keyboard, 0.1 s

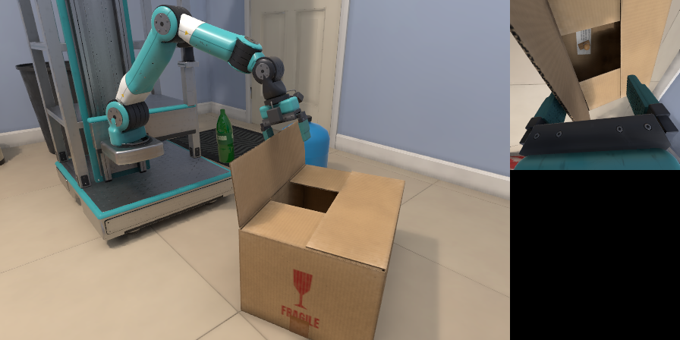R 90 261 841, 29 94 -15, 84 -33 -44, 94. Camera 674, 0 39 92, 100 0 0

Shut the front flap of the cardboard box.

> d20 f5 s10 l1 x1
